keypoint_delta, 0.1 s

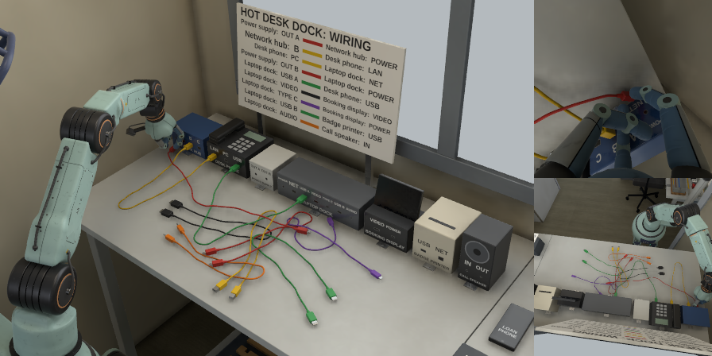R -384 1152 1811, 9 95 30, 29 -32 90, 29, tips 0 28 102, 17 10 147, -16 10 147. Base. Camera 1179, -4 58 81, 100 7 0

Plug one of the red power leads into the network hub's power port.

R501505499501499505498501497t500500499i500500500m500500500 B500500500
